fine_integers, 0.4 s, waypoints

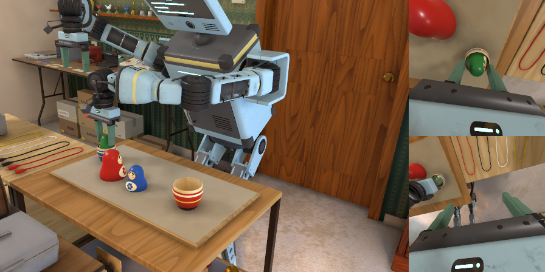R 496 -291 307, 0 0 -100, 0 -100 0, 110. L 538 -92 88, 0 0 -100, 0 -100 0, 50. Base. Camera 1261 864 551, -75 -56 -35, -61 80 3
49576,-29073,30733,-31414,2,-6,11000,53758,-9164,8844,-31410,46,-30,4977,0,0,0

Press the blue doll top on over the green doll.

49528,-29065,30774,-31414,1,-6,11000,53741,-9074,11370,-31410,-61,-27,4977,-19,-27,2
